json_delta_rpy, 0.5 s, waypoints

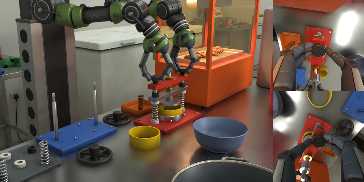R 570 -27 195, 0 0 -100, -85 -52 0, 28, tips 0 -25 145, 12 21 146, -12 21 147. L 571 143 192, 0 0 -100, 100 2 0, 28, tips 0 24 145, 12 -21 147, -12 -21 146. Base. Camera 1282 -932 488, -63 72 -29, 75 66 0

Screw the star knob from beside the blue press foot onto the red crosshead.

{"right": {"position": {"x": -0.9, "y": 0.5, "z": 0.9}, "rotation": {"roll": -0.1, "pitch": 0.2, "yaw": 63.5}, "grip": 0.28, "thumb": {"thumb_x": 0.0, "thumb_y": -3.2, "thumb_z": 0.1}, "index": {"index_x": 0.0, "index_y": 2.6, "index_z": 0.1}, "middle": {"middle_x": 0.0, "middle_y": 2.0, "middle_z": 0.0}}, "left": {"position": {"x": -0.9, "y": 0.7, "z": 0.4}, "rotation": {"roll": 0.0, "pitch": 0.0, "yaw": 63.5}, "grip": 0.29, "thumb": {"thumb_x": 0.0, "thumb_y": 4.0, "thumb_z": 0.1}, "index": {"index_x": 0.0, "index_y": -2.9, "index_z": 0.0}, "middle": {"middle_x": 0.0, "middle_y": -2.0, "middle_z": 0.1}}, "base": {"forward": 0.2, "left": 0.0, "turn_left": 0.0}}
